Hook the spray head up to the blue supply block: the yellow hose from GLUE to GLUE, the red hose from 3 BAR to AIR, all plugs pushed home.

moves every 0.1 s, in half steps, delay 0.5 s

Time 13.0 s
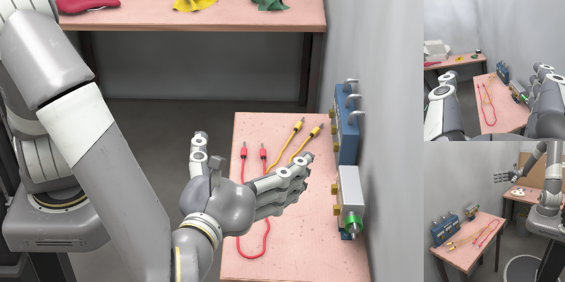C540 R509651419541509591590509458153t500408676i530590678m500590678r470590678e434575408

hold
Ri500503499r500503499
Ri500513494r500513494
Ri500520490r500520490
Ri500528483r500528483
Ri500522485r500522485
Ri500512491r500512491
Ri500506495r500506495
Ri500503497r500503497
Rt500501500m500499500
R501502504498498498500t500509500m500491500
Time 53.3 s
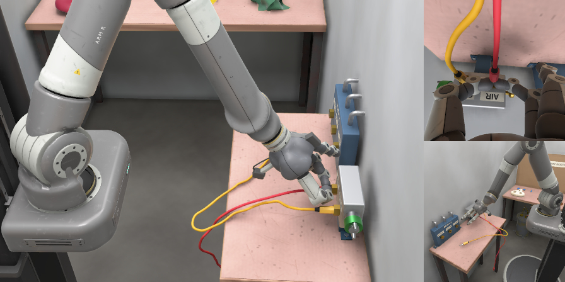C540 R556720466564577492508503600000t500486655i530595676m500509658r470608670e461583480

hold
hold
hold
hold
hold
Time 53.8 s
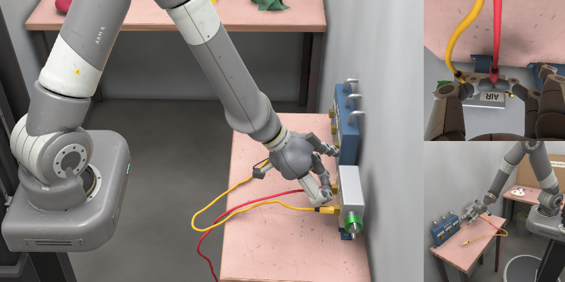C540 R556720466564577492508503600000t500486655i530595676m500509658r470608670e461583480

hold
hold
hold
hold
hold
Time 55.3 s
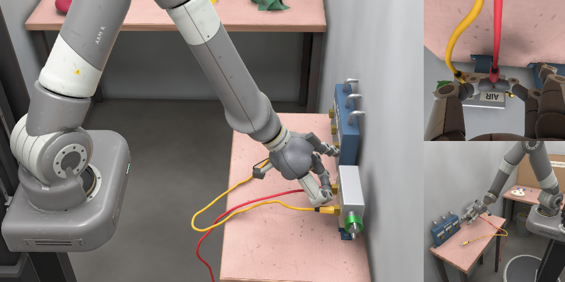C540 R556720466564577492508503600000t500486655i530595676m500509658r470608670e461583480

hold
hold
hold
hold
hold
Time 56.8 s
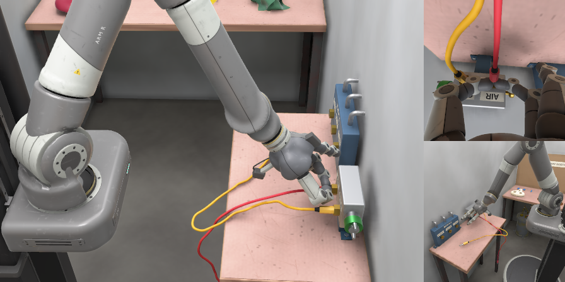C540 R556720466564577492508503600000t500486655i530595676m500509658r470608670e461583480

hold
hold
hold
hold
hold
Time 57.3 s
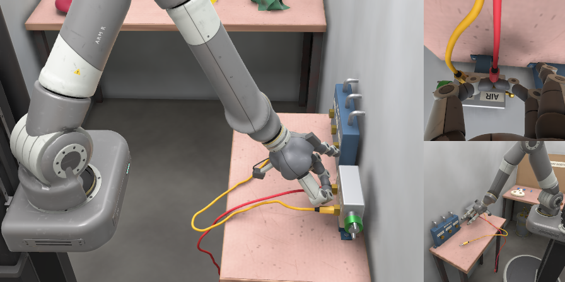C540 R556720466564577492508503600000t500486655i530595676m500509658r470608670e461583480

hold
hold
hold
hold
hold
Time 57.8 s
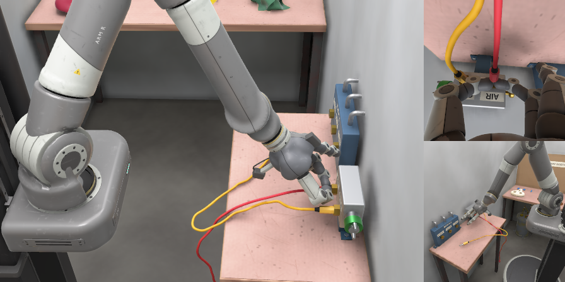C540 R556720466564577492508503600000t500486655i530595676m500509658r470608670e461583480

hold
hold
hold
hold
hold
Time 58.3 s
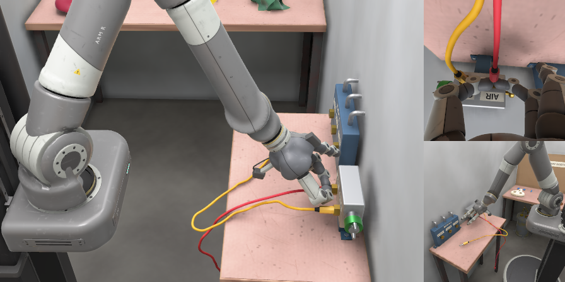C540 R556720466564577492508503600000t500486655i530595676m500509658r470608670e461583480

hold
hold
hold
hold
hold
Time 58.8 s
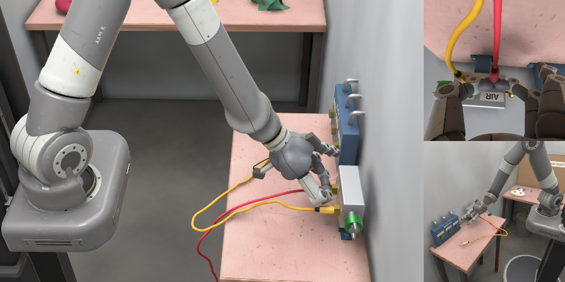C540 R556720466564577492508503600000t500486655i530595676m500509658r470608670e461583480

hold
hold
hold
R502508498t500508496m500484491
R498506498t500502499m500496498
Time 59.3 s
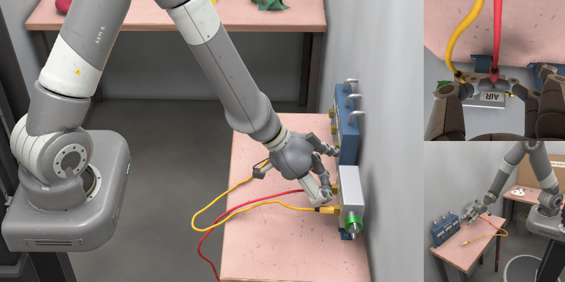C540 R556720466564577492508503600000t500486655i530595676m500509658r470608670e461583480

Rt500499500m500501500
R498508498t500497500m500502500
R496510499t500496500m500503500
Rt500493501i500504498m500507500r500502499
R494506501t500490503i500515492m500511501r500509493
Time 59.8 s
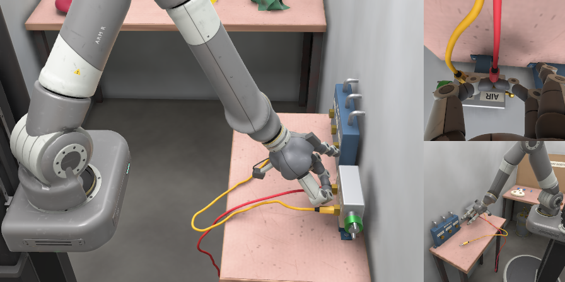C540 R556720466564576492508503600000t500486655i530595676m500509658r470608670e461582480

R490504500t500490504i500520489m500511502r500512491
R480504499t500490504i500519488m500506501
R472508497t500491504i500515489m500501501r500507494
R466510497t500492503i500510492r500505496
R468510495t500499502i500507494m500497501r500506494
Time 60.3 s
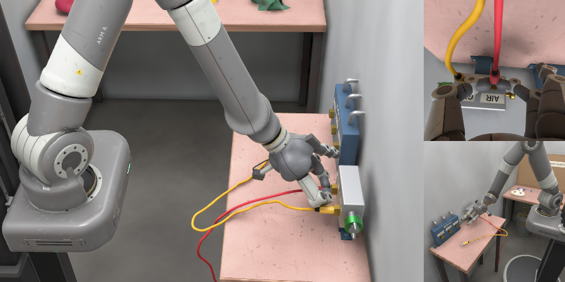C540 R556721466564577492509503600011t500481655i530597675m500515658r470609669e462583480

R481506495t500502500m500495500
R490502496502502500500t500502500i500502498m500495500
Rm500495500
Rm500495500
Rm500495500
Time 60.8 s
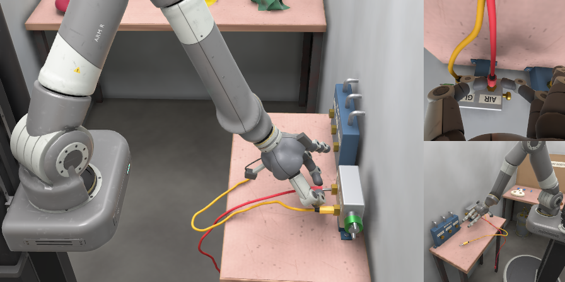C540 R550722467564577491508504600025t500473658i530622659m500522660r470621661e459582482

Rm500495500
R500498500m500495500
R502494500m500495500
Rm500495500
Rm500495500
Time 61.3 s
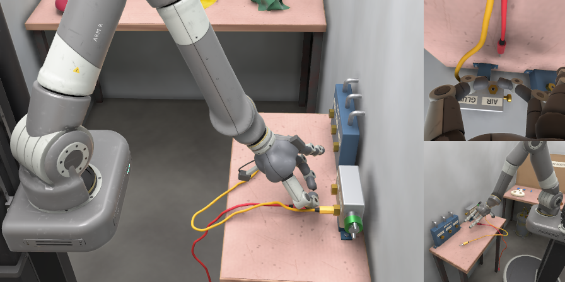C540 R548722467564577491509504600016t500476658i530624657m500515660r470619662e458582482

Rm500495500
Rt500506499i500499501m500497498r500505496
Rt500512496i500496504m500490493r500502498
Rt500508499i500501500m500502500r500505495
Rt500506500r500504496
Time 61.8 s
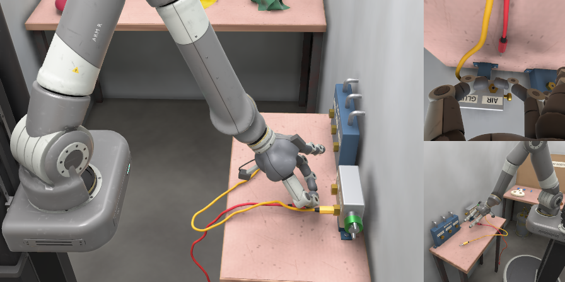C540 R548721467564577491509504599009t500476658i530624657m500507660r470619662e458582482

Rt500505501
Rt500505500m500502501
Rt500506500
Rt500503499m500499500
Rt500502498i500499501m500497498r500502498
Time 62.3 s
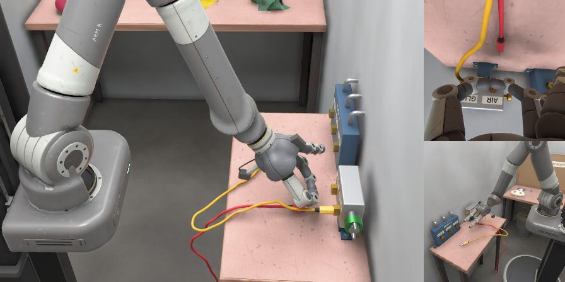C540 R548721467564577491509503600000t500483657i530624658m500503658r470619662e458582482

Ri500497503m500496498r500500499
Ri500496504r500499501
Ri500496504
Rt500502499r500501499
Ri500498502
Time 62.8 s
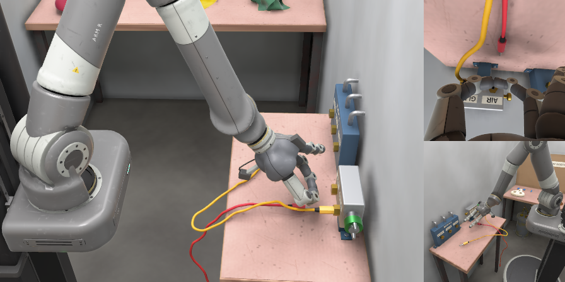C540 R548721467564577491509503600000t500487659i530623658m500507660r470620661e458582482

Ri500497502
Rm500498499r500498502
Rr500496502
Ri500497502r500497502
Rt500501499i500496502r500498501
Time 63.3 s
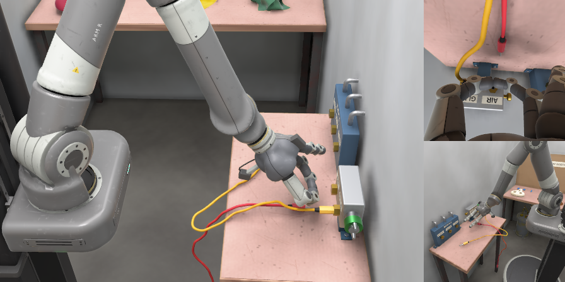C540 R548721467564577491509503600000t500487658i530617663m500506659r470617664e458582482

Rr500497502
Ri500498501
hold
hold
hold
